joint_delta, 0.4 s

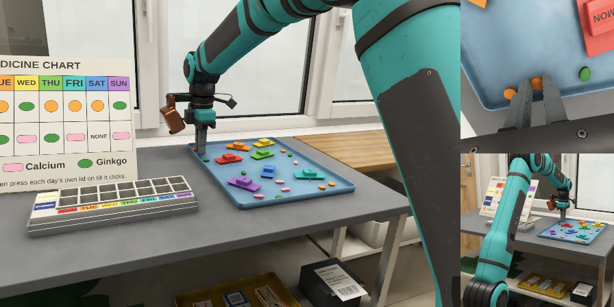R joints 3 30 84 0 66 -87, 920 -52 23, 0 0 -100, -99 12 0, 15. Camera 109 324 331, 81 -48 -34, -49 -87 5

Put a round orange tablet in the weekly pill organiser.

R493427559500514507497
